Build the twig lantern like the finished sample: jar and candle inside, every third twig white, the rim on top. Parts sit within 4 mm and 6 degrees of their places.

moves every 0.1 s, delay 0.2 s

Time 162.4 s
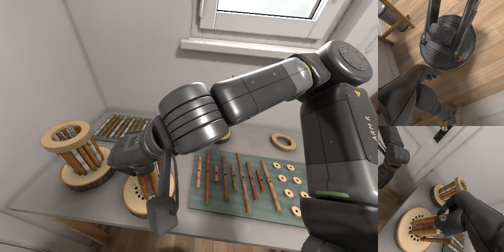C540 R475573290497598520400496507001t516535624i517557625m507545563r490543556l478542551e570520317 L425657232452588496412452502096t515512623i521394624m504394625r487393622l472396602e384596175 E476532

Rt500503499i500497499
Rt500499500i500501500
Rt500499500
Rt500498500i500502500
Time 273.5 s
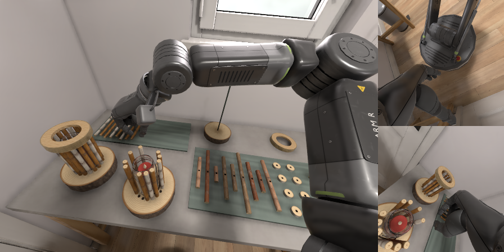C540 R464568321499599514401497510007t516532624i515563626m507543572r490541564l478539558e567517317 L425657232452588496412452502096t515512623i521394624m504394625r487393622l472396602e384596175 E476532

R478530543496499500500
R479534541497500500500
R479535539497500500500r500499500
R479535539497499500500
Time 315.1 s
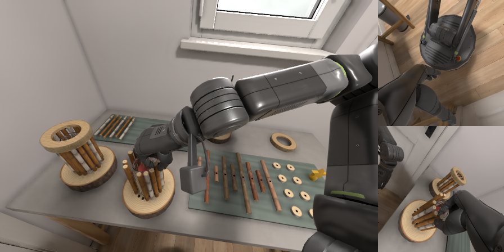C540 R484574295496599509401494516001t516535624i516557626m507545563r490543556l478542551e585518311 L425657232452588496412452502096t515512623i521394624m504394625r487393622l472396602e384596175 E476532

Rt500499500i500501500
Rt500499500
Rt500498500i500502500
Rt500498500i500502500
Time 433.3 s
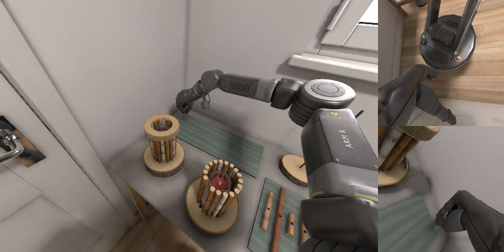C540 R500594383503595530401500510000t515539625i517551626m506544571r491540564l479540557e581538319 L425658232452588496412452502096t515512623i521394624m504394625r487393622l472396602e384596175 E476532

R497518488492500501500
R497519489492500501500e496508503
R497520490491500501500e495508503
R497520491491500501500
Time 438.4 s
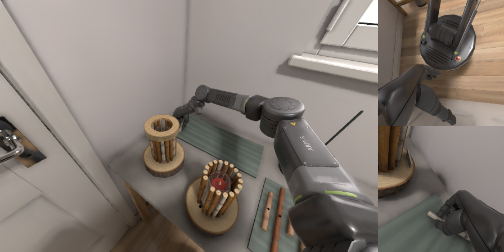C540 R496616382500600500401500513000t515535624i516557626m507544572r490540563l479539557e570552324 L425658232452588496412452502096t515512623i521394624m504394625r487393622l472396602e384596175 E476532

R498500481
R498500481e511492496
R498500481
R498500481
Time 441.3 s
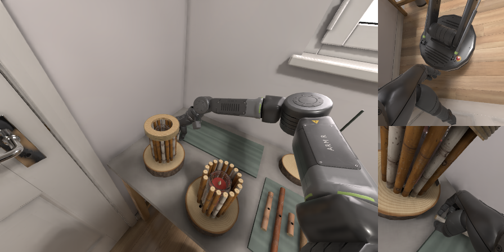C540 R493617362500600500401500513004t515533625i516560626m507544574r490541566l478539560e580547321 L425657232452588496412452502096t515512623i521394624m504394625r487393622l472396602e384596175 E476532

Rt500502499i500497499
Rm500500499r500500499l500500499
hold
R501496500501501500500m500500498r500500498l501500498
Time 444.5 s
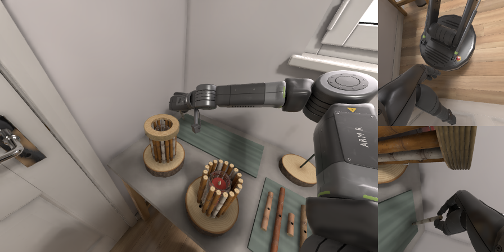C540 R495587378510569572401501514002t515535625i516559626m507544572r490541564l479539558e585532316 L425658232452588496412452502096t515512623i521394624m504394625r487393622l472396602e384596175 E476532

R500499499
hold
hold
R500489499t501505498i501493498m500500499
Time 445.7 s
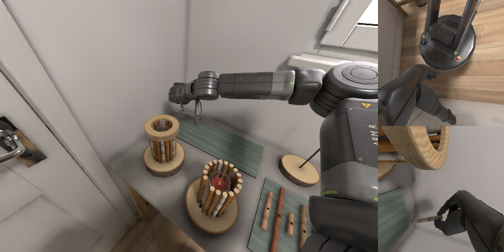C540 R495577379511568572401501514000t515535624i516557626m507544566r490541559l479540554e585527314 L425658232452588496412452502096t515512623i521394624m504394625r487393622l472396602e384596175 E476532

Rm500501497l500501498
hold
Rr499501499l500501499 B499500496
B498501486
B496502471
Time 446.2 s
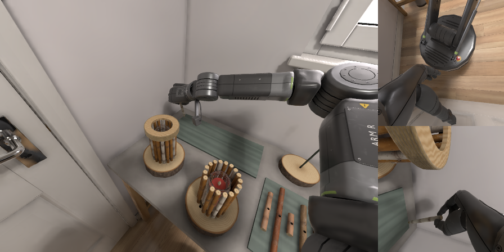C540 R495577379510568572401500514001t515535624i516557626m507545563r490541557l479541551e585527314 L425658232452588496412452502096t515512623i521394624m504394625r487393622l472396602e384596175 E476532

B494503456
B492503443
B490504435
B489504429
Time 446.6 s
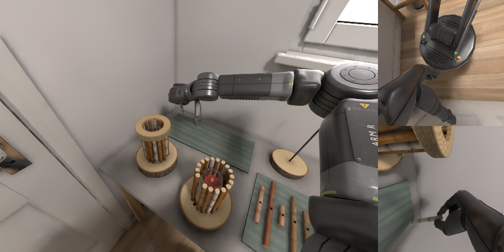C540 R495577379511568572401501514001t515535624i516557626m507545563r490542556l478541551e588527312 L425658232452588496412452502096t515512623i521394624m504394625r487393622l472396602e384596177 E476532

B490504428
B490504430
B491505435
B492504444
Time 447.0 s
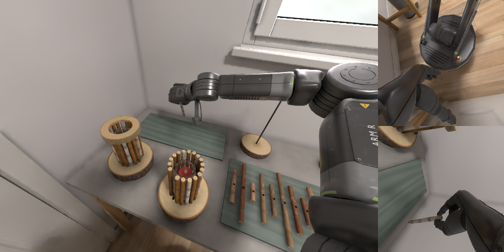C540 R495577379510568572401500514001t515535624i516557626m507545563r490542556l478541551e585527315 L425658232452588496412452502096t515512623i521394624m504394625r487393622l472396602e384596175 E476532

B494503457
B496501471
B498500487
hold
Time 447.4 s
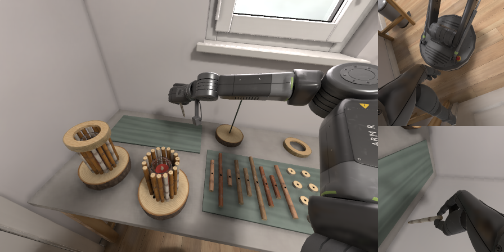C540 R495577379510568572401500514001t515535624i516557626m507545563r490542556l478541551e586527314 L425658232452588496412452502096t515512623i521394624m504394625r487393622l472396602e384596176 E476532

hold
hold
hold
hold
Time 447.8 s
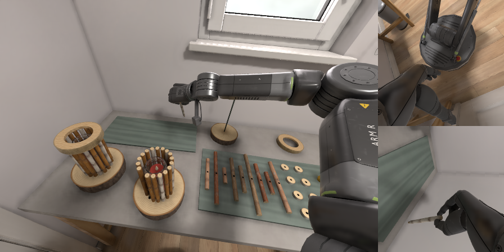C540 R495577379510568572401500514001t515535624i516557626m507545563r490542556l478541551e585527314 L425658232452588496412452502096t515512623i521394624m504394625r487393622l472396602e384596175 E476532

hold
R500498499499500500500
R500490497496497500500
R500481493492494500500
R497476486489492500500
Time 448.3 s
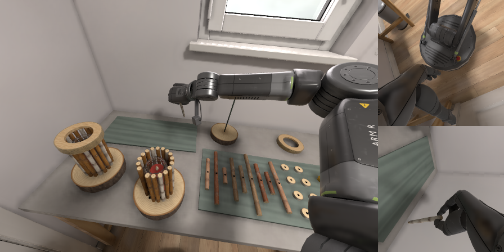C540 R495577378510570571401501513001t515535624i516557626m507545563r490542556l478541551e585526314 L425658232452588496412452502096t515512623i521394624m504394625r487393622l472396602e384596175 E476532

R494477479488492500500
R489483470489492500500
R487490464489492500500
R485494460488492500500e497495499
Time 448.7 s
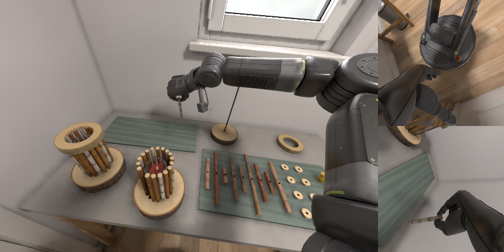C540 R492569370503580560400502502001t515535624i516557626m507545563r490542556l478541551e586522312 L425658232452588496412452502096t515512623i521394624m504394625r487393622l472396602e384596175 E476532

R484494461488492500500e495495500
R483495461488492500500e494496501
R483497461488492500500e494498502
R483498461488492500500
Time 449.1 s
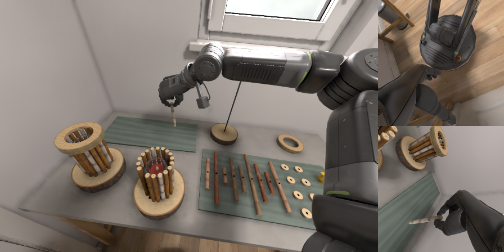C540 R486567354497588547400502490001t515535624i516557626m507545563r490542556l478541551e584520312 L425658232452588496412452502096t515512623i521394624m504394625r487393622l472396602e384596175 E476532

R483497461488492500500
R482498462489492500500
R482499462489492500500
R481500462489492500500e485499505
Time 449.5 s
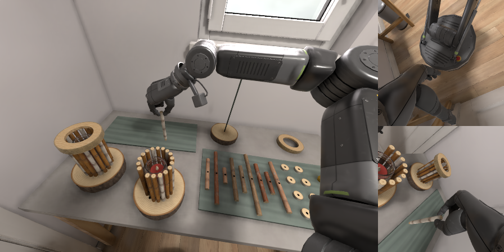C540 R478566338493595532402499479001t515535624i516557626m507545563r490542556l478541551e580520313 L425658232452588496412452502096t515512623i521394624m504394625r487393622l472396602e384596175 E476532

R481500461490492500500e484497504
R482500458494490500500e483495503
R483501454498489500500t500511497r500501500l500501500
R484501452500488500500
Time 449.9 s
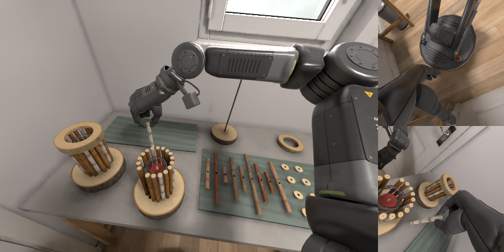C540 R471567324490598519405497469001t515535624i516557626m507545563r490542556l478541551e576519315 L425658232452588496412452502096t515512623i521394624m504394625r487393622l472396602e384596175 E476532

R485501452500488500500
R490501451499488500500e485495501
R498501451499488500500e491494499
R512502455500488501500e503497497
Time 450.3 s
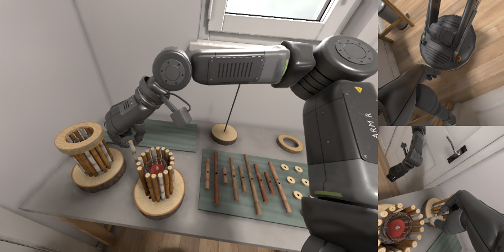C540 R465568303488598517412497452001t514535624i516557625m507545563r490543556l478542551e568516316 L425658232452588496412452502096t515512623i521394624m504394625r487393622l472396602e385596175 E476532

R523503461500488501500e514502498
R529505473499488500500e519509500
R527505484499488500500
R518504494
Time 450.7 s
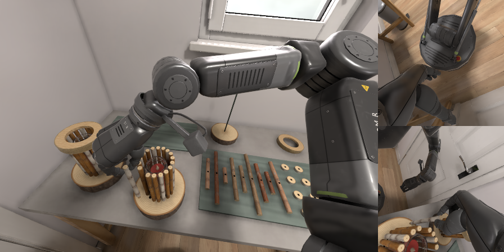C540 R471569287484598514421496438001t514535624i516557625m507545563r490543556l478542551e571516315 L425658232452588496412452502096t515512623i521394624m504394625r487393622l472396602e385596175 E476532

R508501498500497500500
hold
hold
hold
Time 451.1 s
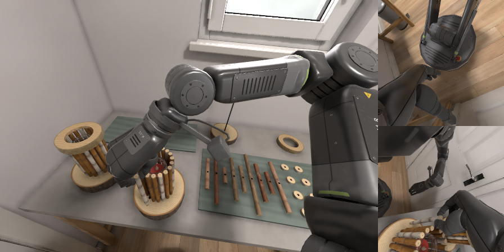C540 R476570285483598513426496433001t514535624i516557625m507545563r490543556l478542551e575519315 L425658232452588496412452502096t515512623i521394624m504394625r487393622l472396602e384596175 E476532

hold
hold
R501500501
hold
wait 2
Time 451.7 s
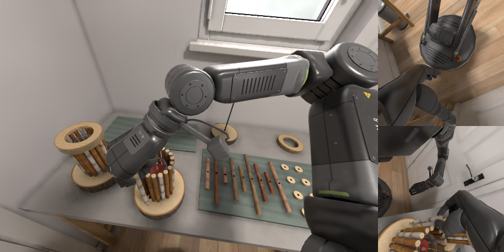C540 R476571285484598513426496433001t514535624i516557625m507545563r490543556l478542551e575519316 L425658232452588496412452502096t515512623i521394624m504394625r487393622l472396602e385596175 E476532

R499501507500500501500
R499502513500500502500t502512496
R502503515500500502500
R506501512
R506500507
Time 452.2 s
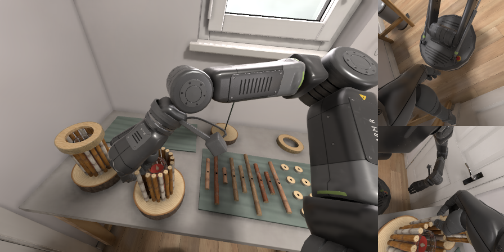C540 R475571289482598513426495433001t515535624i516557625m507545563r490543556l478542551e575521316 L425658232452588496412452502096t515512623i521394624m504394625r487393622l472396602e385596175 E476532

hold
hold
hold
hold
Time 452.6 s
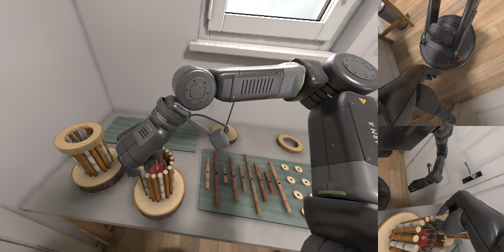C540 R477572291482597513426495433001t515536624i516557626m507545563r490543556l478542551e578524317 L425658232452588496412452502096t515512623i521394624m504394625r487393622l472396602e385596175 E476532

R500500500
R500501500
R500502500
R500502500
R500502500
R501503500
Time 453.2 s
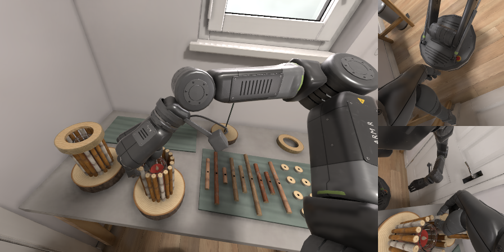C540 R476573291482597513426495433001t515536624i516557626m507545563r490543556l478542551e577524317 L425658232452588496412452502096t515512623i521394624m504394625r487393622l472396602e384596175 E476532

hold
hold
hold
R500501499
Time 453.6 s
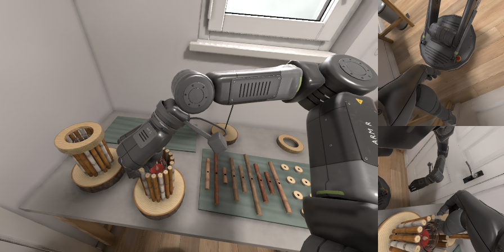C540 R476574291482597513426495433001t515536624i516557626m507545563r490543556l478542551e577524317 L425658232452588496412452502096t515512623i521394624m504394625r487393622l472396602e384596175 E476532

R500503499
R501503500
R501502500t501508498i501491497
Rt500503499i500497499
Rt500499500i500501500
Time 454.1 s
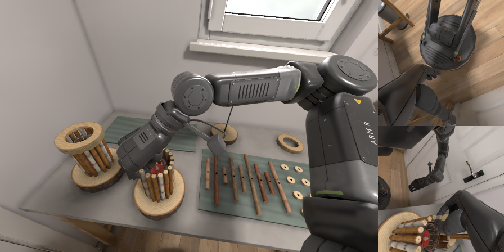C540 R476575291482597513426495433001t515535624i516557626m507545563r490543556l478542551e577525317 L425658232452588496412452502096t515512623i521394624m504394625r487393622l472396602e384596175 E476532

Rt500499500
Rt500498500i500502500
Rt500498500i499502500
Rt500497500i499503500
Rt501499500m500500502r500499502l500499501
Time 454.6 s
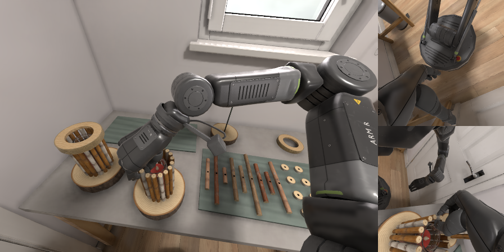C540 R476575291482597513426495433005t514533625i516560626m507545563r490543556l478542551e577525317 L425658232452588496412452502096t515512623i521394624m504394625r487393622l472396602e384596175 E476532

Ri500502500m500499505r500497503l501498503
Rm500498508r500498506l501498506
R501498500m499499504r500499505l500499504
R501490500m499498504l500500502
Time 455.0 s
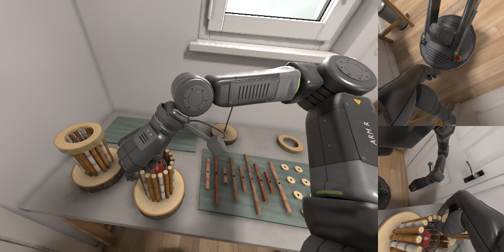C540 R476575291482597513426495433007t515531625i515562626m507544567r490540559l478540554e577525317 L425658232452588496412452502096t515512623i521394624m504394625r487393622l472396602e384596175 E476532

R501480500m500499504r500500502l500500502e500492496
R501474500r500500502e501488494
R501476499m500500502r500500502
R500484499m500501501r500500502l501500501
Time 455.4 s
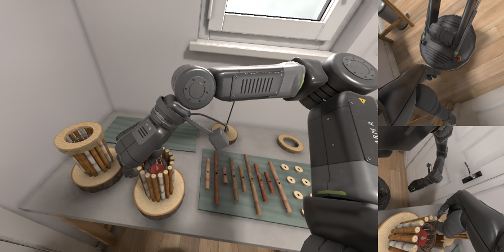C540 R476570291482597513426495433006t515532625i516563626m506542572r490541563l478540557e577523316 L425658232452588496412452502096t515512623i521394624m504394625r487393622l472396602e384596175 E476532

Rm500501501r500500502l501500501
hold
hold
Rl500499501
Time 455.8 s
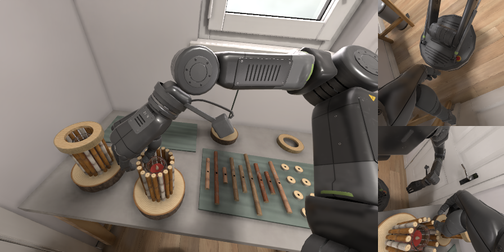C540 R476564291482597513426495433006t515532625i516562626m507543574r490541566l479540559e577520315 L425658232452588496412452502096t515512623i521394624m504394625r487393622l472396602e384596175 E476532

Rt500496501i500505501m499500504
Rt499484502i500518502m499503519
Rt499469501i502530501m498521540
Rt500465499i504533499m499552546
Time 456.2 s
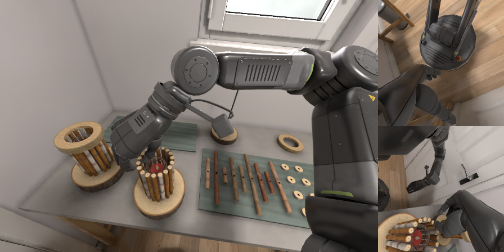C540 R476565291482597513426495433013t515527626i515568627m506543579r490540566l478539560e577520315 L425658232452588496412452502096t515512623i521394624m504394625r487393622l472396602e384596175 E476532

Rt501470497i507525497m500554532
R501499500i507515497m502542513
Rm502521501
hold
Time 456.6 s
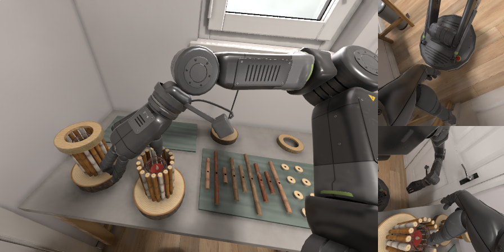C540 R476565291482597513426495433094t515490624i522602626m505597626r490540566l478539560e577520315 L425658232452588496412452502096t515512623i521394624m504394625r487393622l472396602e384596175 E476532

hold
R516499508499508500500t500504501i500499500m500500499
R532499517498516500500t500511501i500493501m500494500
R545499523497520500500t500516501i500488501m500488500e552511479
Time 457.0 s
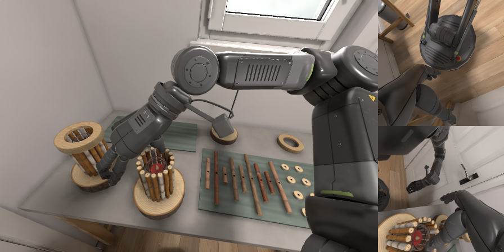C540 R478565292482598513424495436096t515489623i524605625m507606625r490540566l478539560e580521314 L425658232452588496412452502096t515512623i521394624m504394625r487393622l472396602e385596175 E476532

R550499525497520500500t499514500i500486500m500488500e555517475
R552499527498520500500t499512500i500488500m500488500e554521471
R551500527498520500500t500513500i500489500m500488500e549526470
R550499527497520500500t500508500i500488500m500488500e542528470
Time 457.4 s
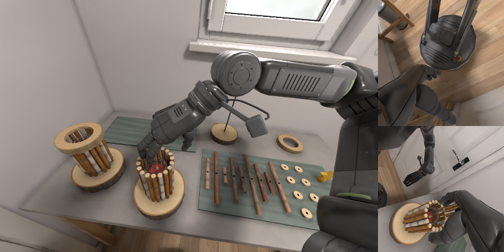C540 R494565301485598514410492456073t515504624i524591625m506594625r490540566l478539560e596525308 L425658232452588496412452502096t515512623i521394624m504394625r487393622l472396602e384596175 E476532

R550499527497520499500t500506500i500489500m500488500e539531470
R551499528497520499500t500504500i500495500m500495500e532530470
R551500528497520499500t500503500i500496500m500495500
R550499528497520499500t500503500m500497500
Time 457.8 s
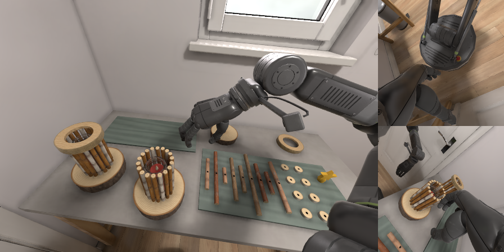C540 R517565313489598513401491487048t515515624i524577625m506579625r490540566l478539560e617540293 L425658232452588496412452502096t515512623i521394624m504394625r487393622l472396602e384596175 E476532

R550499529498521499500t500501500m500498500
R550499529498520499500t500506499i500496499m500496499r500500498l501501498
R550499528498520499500t500501500i500499500m500499500r500499500l501500500
R550499528497520500500t500505500i500498500m500497500r500500499l500500499
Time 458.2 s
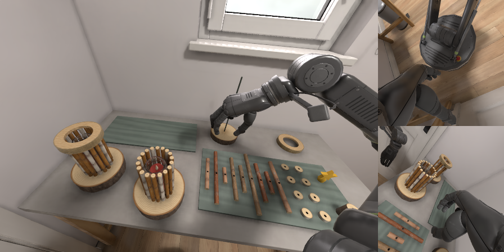C540 R537565324493599512402491515043t515518624i524575625m506576625r490540566l479539559e625552282 L425658232452588496412452502096t515512623i521394624m504394625r487393622l472396602e384596175 E476532

R550499528497520500500t500498500i500502500m500501500r500500501l500500501
R550499528497520499500t500499500
R550499528498520499500i500502500m500501500
R549499528498520499500
